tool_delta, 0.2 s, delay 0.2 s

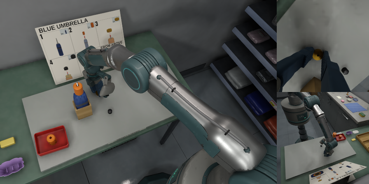R -82 979 575, 17 98 -13, 79 -22 -57, 26. Base. Camera 1015, 10 85 52, 99 -12 0

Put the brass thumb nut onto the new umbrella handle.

R499504487500500498475 B500500500
